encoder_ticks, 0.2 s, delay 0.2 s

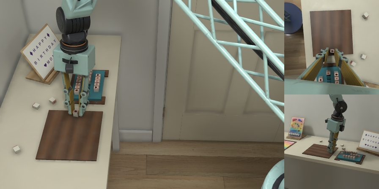R joints 44 59 93 17 35 43, 648 -518 41, 5 19 -98, 98 -21 1, 27. Torso joints 244. Base. Camera 406 424 1035, 1 -71 -70, -100 -2 1
2550,2719,3110,2247,2443,2534,27,244,0,0,2048

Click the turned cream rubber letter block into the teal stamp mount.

2502,2696,3168,2053,2326,2750,27,244,0,0,2048
